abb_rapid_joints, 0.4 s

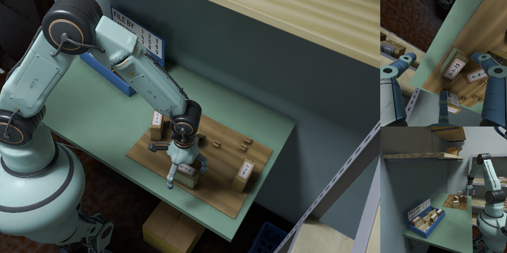R joints 63 25 112 7 40 -72, 202 -410 132, 0 -1 -100, 100 6 0, 119, tips 0 -67 147, 59 34 147, -59 34 147. Torso joints 310. Base. Camera -302 -671 1047, 57 28 -78, 53 -85 8
MoveAbsJ [63.3,25.4,111.9,7.1,40.3,-72.3], vmax, fine, tool0;
g_MoveTo 119.3;
Set_thumb [0.0,-67.4,146.9];
Set_index [58.6,34.0,146.6];
Set_middle [-58.7,34.0,146.5];
Set_torso [310.1];
Set_base [0.0,0.0,0.0];

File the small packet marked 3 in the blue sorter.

MoveAbsJ [63.0,27.9,112.6,7.7,37.0,-72.7], vmax, fine, tool0;
g_MoveTo 119.9;
Set_thumb [0.0,-66.9,146.8];
Set_index [59.0,34.1,146.5];
Set_middle [-58.4,33.9,146.8];
Set_base [0.0,-0.1,0.0];
